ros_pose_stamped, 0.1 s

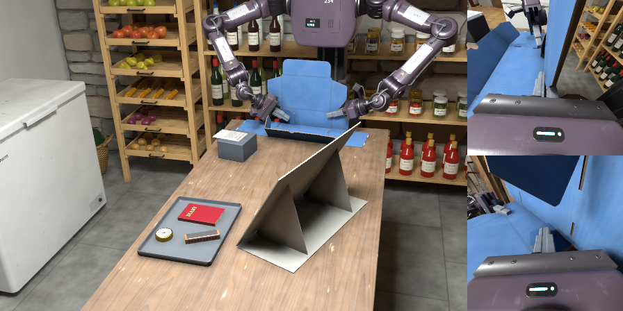R 371 -82 880, -26 79 -55, -1 -57 -82, 0. L 349 99 904, -1 -94 -35, -100 1 -1, 3. Base. Camera 2254 529 1694, -81 -37 -45, -39 92 -6
right_pose: {position: {x: 0.3710, y: -0.0821, z: 0.8798}, orientation: {x: -0.878, y: -0.055, z: 0.119, w: 0.460}}
right_gripper: {position: 0.0000}
left_pose: {position: {x: 0.3490, y: 0.0990, z: 0.9042}, orientation: {x: 0.575, y: -0.585, z: 0.404, w: 0.405}}
left_gripper: {position: 0.0026}
base: {forward: 0.0000, left: 0.0000, turn_left: 0.000}

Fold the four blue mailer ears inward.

right_pose: {position: {x: 0.3664, y: -0.0796, z: 0.8823}, orientation: {x: -0.881, y: -0.055, z: 0.127, w: 0.453}}
right_gripper: {position: 0.0003}
left_pose: {position: {x: 0.3492, y: 0.0991, z: 0.9033}, orientation: {x: 0.575, y: -0.584, z: 0.403, w: 0.406}}
left_gripper: {position: 0.0000}
base: {forward: -0.0001, left: 0.0000, turn_left: 0.000}
